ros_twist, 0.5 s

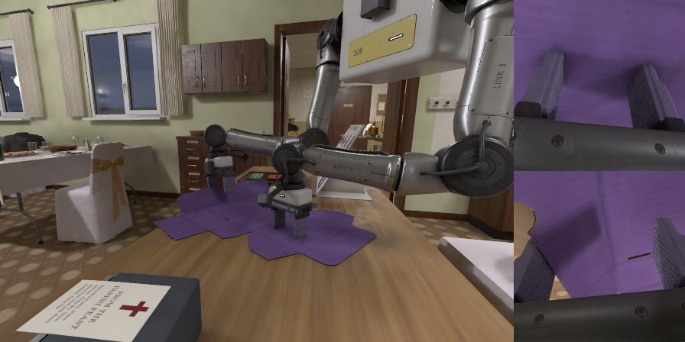R 450 -263 55, -5 14 -99, -36 92 15, 89. L 343 24 15, 0 0 -100, 34 -94 0, 60. Base. Camera 614 524 262, -34 -92 -18, -94 35 0

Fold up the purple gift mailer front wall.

right_twist: {linear: {x: -0.016, y: 0.040, z: -0.002}, angular: {x: -0.28, y: -0.12, z: 0.00}}
right_gripper: {position: 0.049}
left_twist: {linear: {x: 0.000, y: 0.000, z: 0.000}, angular: {x: 0.00, y: 0.00, z: 0.00}}
left_gripper: {position: 0.060}
cmd_vel: {linear: {x: 0.000, y: 0.000}, angular: {z: 0.000}}
